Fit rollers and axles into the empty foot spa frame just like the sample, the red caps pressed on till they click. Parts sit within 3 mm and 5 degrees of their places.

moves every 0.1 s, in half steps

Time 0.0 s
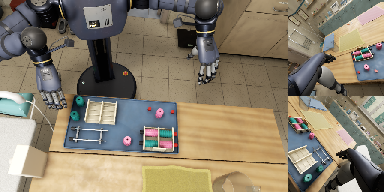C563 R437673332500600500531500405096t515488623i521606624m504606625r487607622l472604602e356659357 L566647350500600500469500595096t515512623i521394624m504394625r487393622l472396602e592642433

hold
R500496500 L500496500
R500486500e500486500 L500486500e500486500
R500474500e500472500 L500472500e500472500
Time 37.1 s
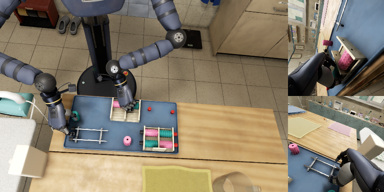C563 R446704308537593498496500400032t515514624i515579625m506544574r490540566l479539560e355648367 L508723342556583500505497600019t514477624i515433626m507455563r490457556l478458551e554662401

R482504534497510471500 Lt500501500i500499500
R481504542496512462500 L502498501t501502500i501498500
R482504546495512459500 L500486500t501504500i501497500e505488493
R482506546495512459500 L500472500t501504500i501497500
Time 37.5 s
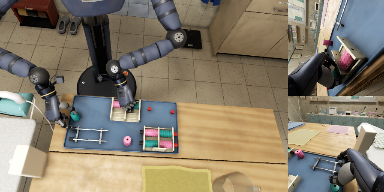C563 R443704317559580491487498401032t515514624i515579625m506544574r490540566l479539560e346648378 L508722343556583499505497600023t515480624i515430626m507455563r490457556l478458551e554661401

R482506546494512457500 L500458494495494507500t500503500i500496500m500500501
R482506545495510459500 L500454485490488513500t500501500m500501505r500502503l500501501
R487504533497508471500 L501464477486482518500t500499500m500501506r500502506l501502505
R493504519498506482500 L501480470482478525500m500500506r500501505l501501504
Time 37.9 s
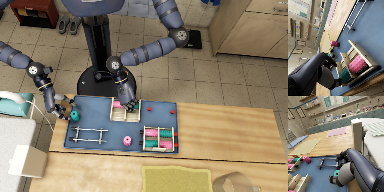C563 R440705325578560483480499402032t515514624i515579625m506544574r490540566l479539560e339651391 L508713340548587498497504600026t515482624i515426626m507456567r490459559l478460552e556659401

R497502507499502491500 L503490465476472529500m499500506r500500503l501502504
L502492462474470533500t500499500m499501505r500500502l501502503
L501490460473468535500r500500502e496514509
L500490461472468534500m500500502r500500502l501500502e494514509
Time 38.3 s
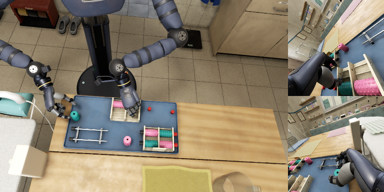C563 R439705326580557482479500402032t515514624i515579625m506544574r490540566l479539560e339652393 L508712332530595491476517596025t515481624i515426626m506456573r490459562l479462557e556662404

L498490462472468532500r500500502
L499492463474470533500r500500502
L500492461472470534500r500500502l500500501
L500492461472468534500
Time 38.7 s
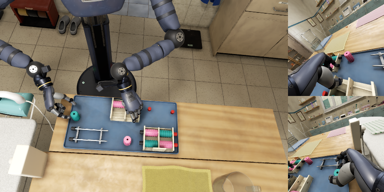C563 R439705326580557482479500402032t515514624i515579625m506544574r490540566l479539560e339652393 L507709322507596473445526579025t515481624i515426626m506456574r490459565l479462558e553667406

L499492463474468533500l500499501e479520505
L498492462474468533500e478518502
L498494462472468534500e473520502
L498494462472468534500e471520503
